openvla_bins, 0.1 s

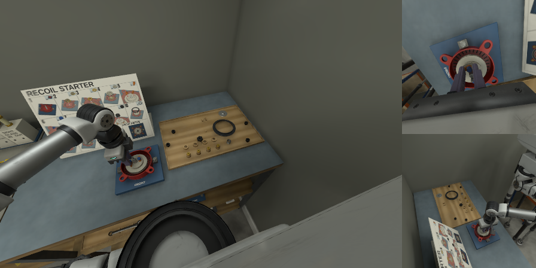R -283 101 551, -2 65 76, -24 -74 62, 18. Base. Camera 570, 0 -65 -76

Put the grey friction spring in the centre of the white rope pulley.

129 122 121 128 129 129 79 128 128 128
